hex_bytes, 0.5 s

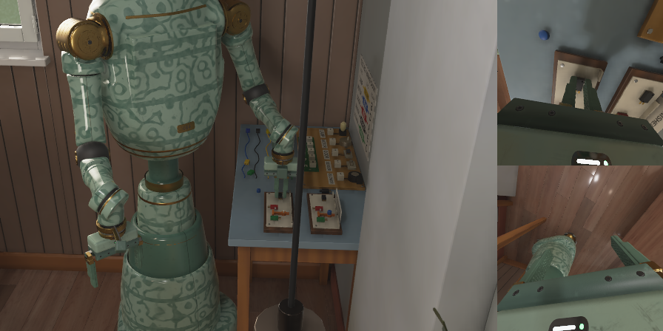R -310 910 1144, 0 100 0, -78 0 -62, 110. L 119 938 1588, 0 100 0, 100 0 -4, 14. Base. Camera 972, 1 47 88, 100 -2 0

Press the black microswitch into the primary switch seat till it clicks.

8008008008008008000007F98018D4800800800FFF800800800
